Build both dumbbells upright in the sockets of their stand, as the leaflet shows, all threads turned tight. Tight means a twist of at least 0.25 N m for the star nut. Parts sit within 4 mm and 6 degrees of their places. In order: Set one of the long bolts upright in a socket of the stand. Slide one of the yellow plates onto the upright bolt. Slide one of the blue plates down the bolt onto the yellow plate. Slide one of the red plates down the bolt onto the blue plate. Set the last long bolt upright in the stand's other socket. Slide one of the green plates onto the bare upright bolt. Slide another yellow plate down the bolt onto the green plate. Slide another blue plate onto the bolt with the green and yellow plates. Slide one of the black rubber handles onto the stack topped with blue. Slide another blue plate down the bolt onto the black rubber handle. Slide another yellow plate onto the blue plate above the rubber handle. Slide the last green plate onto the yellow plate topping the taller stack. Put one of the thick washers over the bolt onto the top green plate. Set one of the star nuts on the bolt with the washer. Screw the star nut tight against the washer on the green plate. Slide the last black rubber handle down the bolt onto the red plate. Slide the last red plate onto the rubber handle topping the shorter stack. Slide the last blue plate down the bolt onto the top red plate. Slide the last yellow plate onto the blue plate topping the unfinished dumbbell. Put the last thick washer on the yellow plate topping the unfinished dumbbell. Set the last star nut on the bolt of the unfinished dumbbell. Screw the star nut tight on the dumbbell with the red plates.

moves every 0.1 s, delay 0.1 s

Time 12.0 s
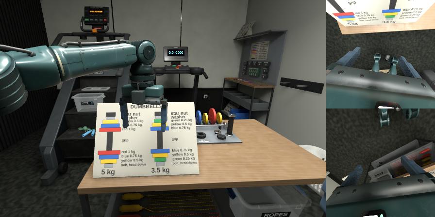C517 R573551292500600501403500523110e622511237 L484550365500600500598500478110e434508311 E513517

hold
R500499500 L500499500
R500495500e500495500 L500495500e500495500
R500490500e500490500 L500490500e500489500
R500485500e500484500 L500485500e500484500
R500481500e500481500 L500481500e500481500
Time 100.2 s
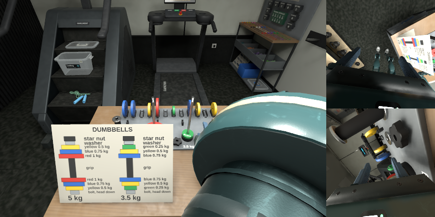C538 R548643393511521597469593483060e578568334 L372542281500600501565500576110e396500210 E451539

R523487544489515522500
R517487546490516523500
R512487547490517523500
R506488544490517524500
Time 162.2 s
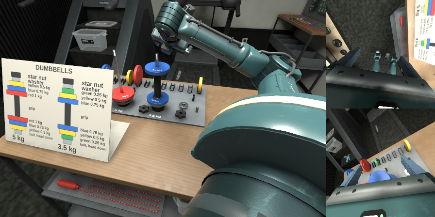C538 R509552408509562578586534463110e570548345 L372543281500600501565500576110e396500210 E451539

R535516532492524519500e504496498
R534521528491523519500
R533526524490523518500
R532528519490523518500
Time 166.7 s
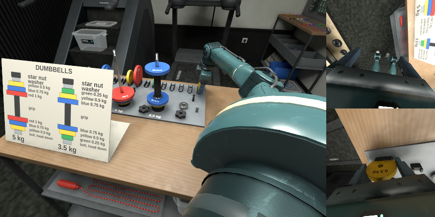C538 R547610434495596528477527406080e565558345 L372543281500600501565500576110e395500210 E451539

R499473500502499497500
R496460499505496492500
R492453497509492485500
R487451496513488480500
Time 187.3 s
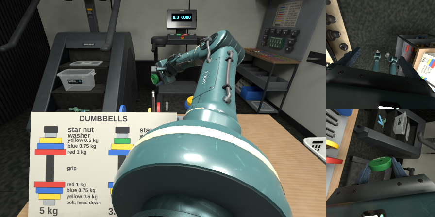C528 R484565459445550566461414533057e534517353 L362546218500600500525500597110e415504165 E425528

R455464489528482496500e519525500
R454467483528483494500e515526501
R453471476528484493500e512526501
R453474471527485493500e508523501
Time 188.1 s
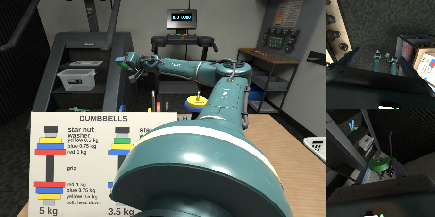C528 R448541440421512560449432447057e545533353 L362546218500600500525500597110e415504165 E425528

R463492454521488493500
R465494452520488493500
R468496449519488493500e496479498
R470499447518487493500e495471496
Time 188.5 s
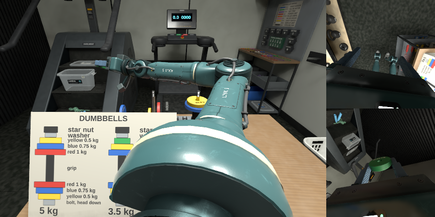C528 R433539420413504549454458422057e544533353 L362546218500600500525500597110e415504165 E425528

R473502444516485493500e494474496
R476504443515484494500e496484497
R480507442513482495500e498492498
R484510442512481495500e498491498
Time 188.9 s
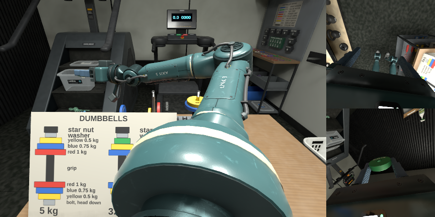C528 R422540397405503530470482406057e542522352 L362547218500600500525500597110e415504165 E425528

R489512443510479495500
R493513445509479495500
R497512456506482495500
R500508470503487497500
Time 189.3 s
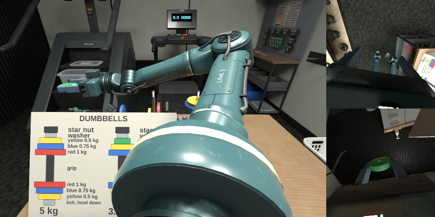C528 R418546374400508502498498400057e540516351 L362547218500600500525500597110e415504165 E425528

R501504486501493499500
hold
R500499501500500500500
hold
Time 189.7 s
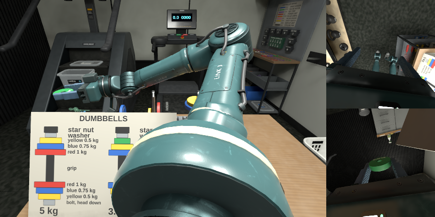C528 R418547368401510493507500400057e538513350 L362547218500600500525500597110e415504165 E425528

hold
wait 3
R500498500
hold
R500499500
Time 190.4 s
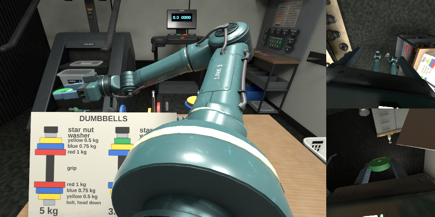C528 R418547368401510494506500400057e538512350 L362547218500600500525500597110e415504165 E425528

hold
hold
R500498500 L500499500
R500494500e499493500 L500494500e500495500
R500488500e499487500 L500488500e500488500
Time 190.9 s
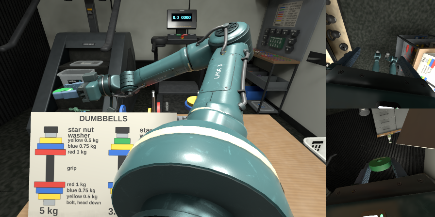C528 R418547368401510494506500400057e538512350 L362546218500600500525500597110e415504165 E425528

R500482500e500482500 L500482500e500481500
R500477500e500478500 L500478500e500479500
R500472500e500474498 L500473500e501476501
R501473500e500475498 L500474499e501477501
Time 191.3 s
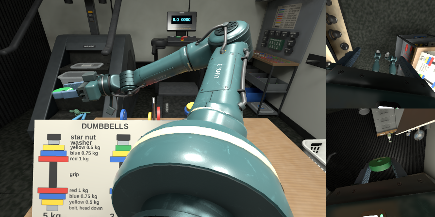C528 R418546369401510494506500400057e538513350 L362546218500600500525500597110e415505165 E425528

R501476500e500478499 L501477499e500478500
R500478500e500479500 L500479500e500479500
R500478500e500479500 L500479500e500479500
R500479500e500480501 L500480500e500479500
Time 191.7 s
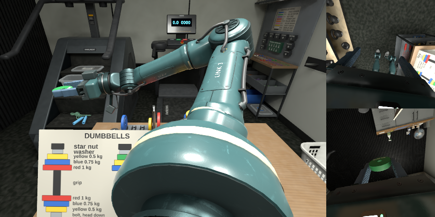C528 R418545369401510494506500400057e538512349 L362545218500600500525500597110e415504165 E425528

R500478500e500480501 L500479500e500479499
R500476500e500478500 L500477500e500478500
R500477500e500477499 L500477500e500478500
R500478499e500478500 L501478500e500478500
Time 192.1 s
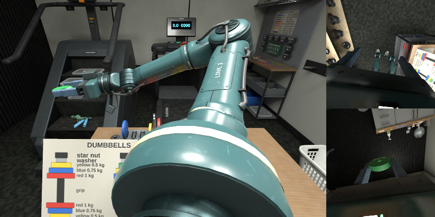C528 R418545369401510494506500400057e538512349 L362545218500600500525500597110e415504166 E425528

R500478499e500479500 L500478500e500478500
R500478500e500479500 L500479499e500478500
R500479500e500479500 L500480499e500479500
R500479500e500480500 L500480500e500480499
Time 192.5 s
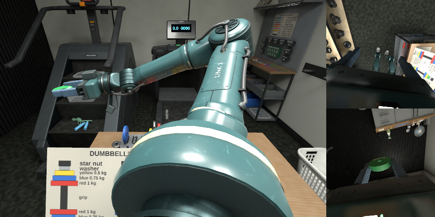C528 R418545369401510494506500400057e538512349 L362545218500600500525500597110e415504166 E425528

R500480500e501480501 L500480500e500480499
R501483500e500483502 L500484500e499480498
R501489500e500488502 L500490500e499485498
hold
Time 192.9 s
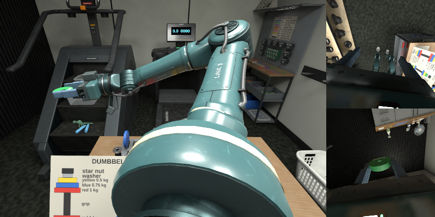C528 R418546369401510494506500400057e538512349 L362546218500600500525500597110e415504165 E425528

hold
hold
hold
hold
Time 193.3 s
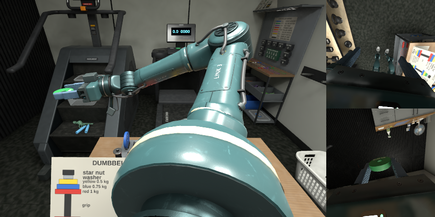C528 R418547369401510494506500400057e538512350 L362547218500600500525500597110e415504165 E425528

B499500499
B499500493
B499500481
R500499500 L501499500 B500500467
B499500455
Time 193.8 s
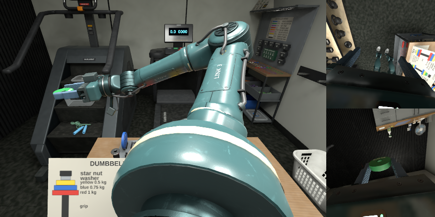C528 R418547369401510494506500400057e538512350 L362547218500600501525500597110e415504165 E425528

B499499445
B498499436
B498500429
B498500424
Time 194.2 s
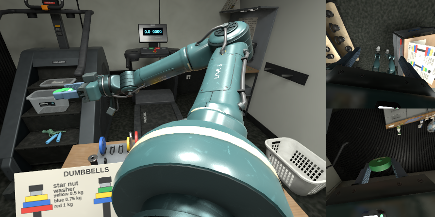C528 R418547369401510494506500400057e538512350 L362547218500600500525500597110e415504165 E425528

B498500421
B498499421
B498499423
B498500427
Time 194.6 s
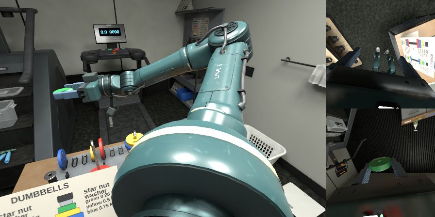C528 R418547369401510494506500400057e538512350 L362547218500600500525500597110e415504165 E425528

B498500433
B498500441
B499499451
B499500462
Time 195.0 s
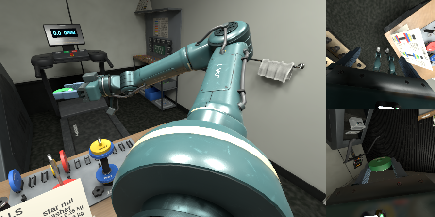C528 R418547369401510494506500400057e538512350 L362547218500600500525500597110e415504165 E425528

B500500475
B500500488
hold
hold
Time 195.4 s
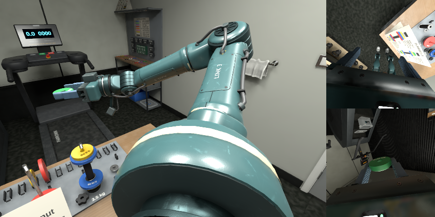C528 R418547369401510494506500400057e538512350 L362547218500600500525500597110e415504165 E425528

hold
hold
hold
E514504
E541511
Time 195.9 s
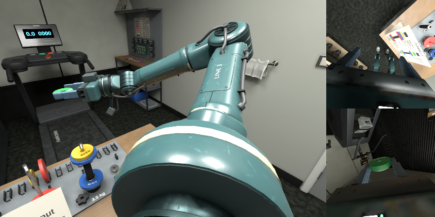C528 R418547369401510494506500400057e538512350 L362547218500600500525500597110e415504165 E425528

E576521
E604528
E617532
E611530
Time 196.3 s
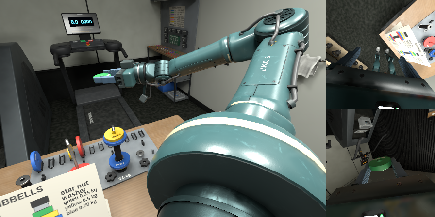C532 R454545385402510518482500402057e566511337 L364545252500600500548500588110e402502188 E439532

E585523
E551513
hold
hold
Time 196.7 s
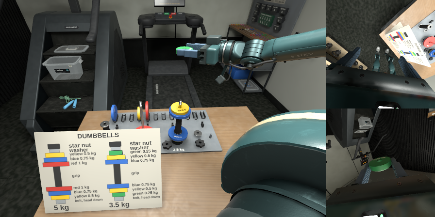C538 R518543391417510555445500416057e603508304 L383543304500600501578500562110e394500230 E462538

hold
hold
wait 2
R500506500
R500515500
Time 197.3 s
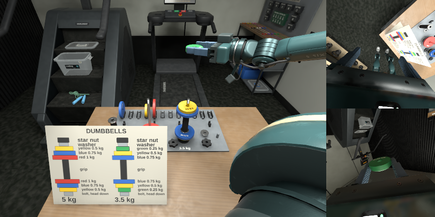C538 R523543391418510557443500418057e605508301 L386543307500600501580500560110e394500233 E464539

R500527500
R500536500500500501500
R499543500
R499546501501501501500
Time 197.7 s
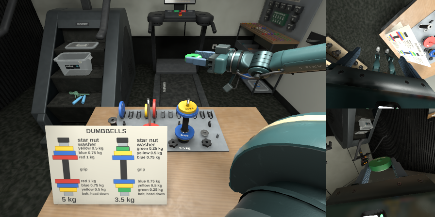C538 R523553391418510557443499418057e607515304 L386543307500600501580500560110e394500233 E464539

R499548500
R500548500
R500545500500500501500
R500541500
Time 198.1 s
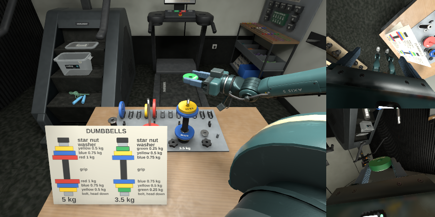C538 R523573391419508558442500419057e607528310 L386543307500600501580500560110e394500233 E464539

R499531500
R500520500
R500509500
hold
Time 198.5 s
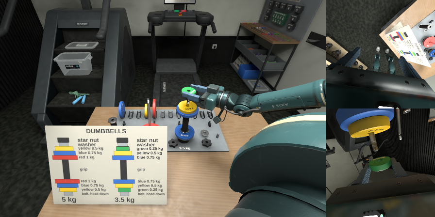C538 R523587391419507558442499419057e605536314 L386543307500600501580500560110e394500233 E464539

hold
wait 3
R499499500
hold
hold
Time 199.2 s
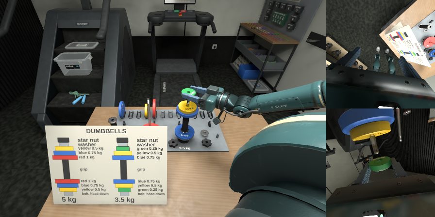C538 R522588392419508558442499419057e605537314 L386543307500600501580500560110e394500233 E464539

hold
R500501499
R500503499
R501505500
R502505500
R502505499
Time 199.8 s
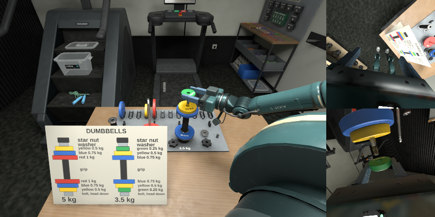C538 R523589392419508558442499419057e605537315 L386543307500600501580500560110e394500233 E464539

R501505499500501500500
R500505500
R500505500
R501505500
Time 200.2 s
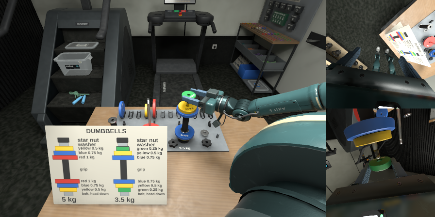C538 R523591391419508559441499419057e604539315 L386543307500600501580500560110e394500233 E464539

R501505500
R500505500
R499506500
hold
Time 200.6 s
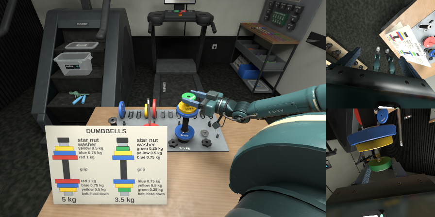C538 R523594392419508559441499419057e604540316 L386543307500600501580500560110e394500233 E464539

R500502500
hold
hold
hold
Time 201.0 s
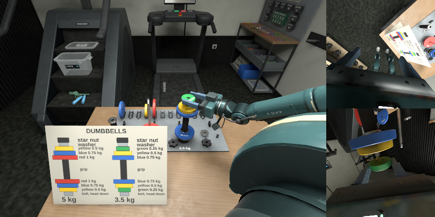C538 R523595392419508559441499419057e604541316 L386543307500600501580500560110e394500233 E464539

R500507500
R500514499
R500517499
R500514500
R500509500
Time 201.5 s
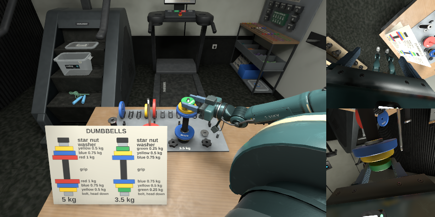C538 R523600391419508559441499419057e603544317 L386543307500600501580500560110e394500233 E464539

hold
hold
hold
R500499500500500500514
hold
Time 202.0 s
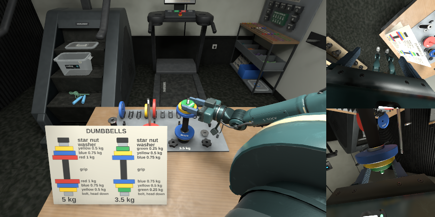C538 R523602392419508559441499419057e602546318 L386543307500600501580500560110e394500233 E464539

hold
hold
hold
hold
R504499497
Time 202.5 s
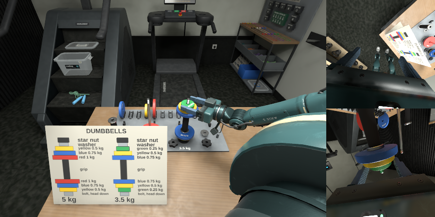C538 R523602392419508559441499419071e602546318 L386543307500600501580500560110e394500233 E464539

R510497493
R517495488
R523493484
R528498488498502502500
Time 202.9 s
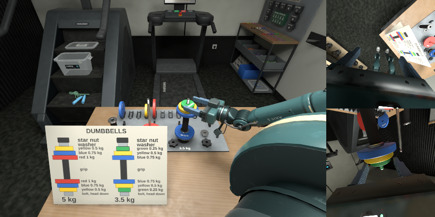C538 R527601389419508559441499419071e604542316 L386543307500600501580500560110e394500233 E464539

R530506498497505506500
R534518508495509509500
R539525515494513512500
R542530519491515514500
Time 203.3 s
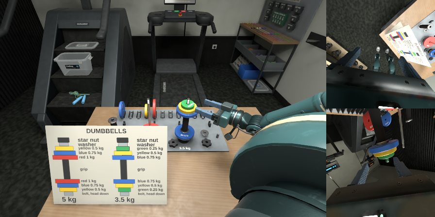C538 R540603387423505564436491424071e605539315 L386543307500600501580500560110e394500233 E464539

R543532522489517515500
R540532524485518515500
R536532525482519515500
R530530525479519514500
